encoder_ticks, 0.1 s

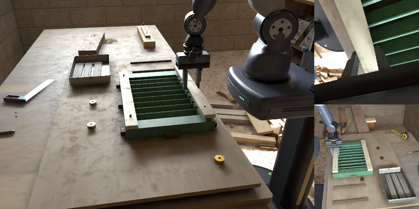R joints 13 31 128 0 21 -104, 307 -56 93, -1 0 -100, 100 2 -1, 35. Torso joints 519. Base. Camera 564 835 520, -13 -87 -48, -99 15 0
2195,2403,3503,2053,2290,861,35,519,0,0,2048

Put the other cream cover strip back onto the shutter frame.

2193,2423,3505,2052,2268,865,0,519,0,0,2048
